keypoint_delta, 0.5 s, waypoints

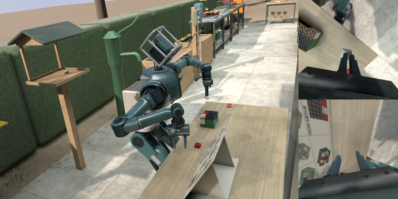R 84 780 1227, 1 100 0, -99 1 16, 46. L 361 775 1901, 0 100 1, 4 -1 100, 9. Base. Camera 917, -4 38 93, 99 10 0

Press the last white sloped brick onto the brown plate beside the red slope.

R500500499500500502500500501 L483477414515500483484499518 B500500500
